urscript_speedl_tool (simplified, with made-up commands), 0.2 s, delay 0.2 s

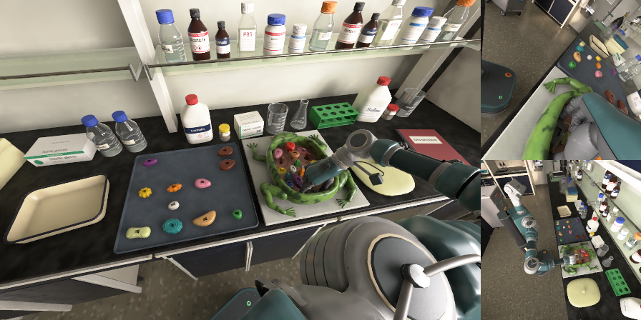R 252 565 337, -1 100 -1, -98 -1 -20, 40, tips 15 9 125, 15 84 125, 6 44 73, -10 42 63, -21 39 56. Base. Head -38 49. Camera 602, 0 76 65, 100 0 0

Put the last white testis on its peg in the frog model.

speedl(in_tool([0.002, -0.002, -0.107, 0.00, 0.00, 0.00]), a=5)
rq_move(149)
set_thumb([0.000, 0.000, 0.000])
set_index([0.000, 0.000, 0.000])
set_middle([0.000, 0.000, 0.000])
set_ring([0.000, -0.005, 0.002])
set_little([0.000, 0.000, 0.005])
set_base([0.000, 0.000, 0.00])
set_head([0.00, 0.00])
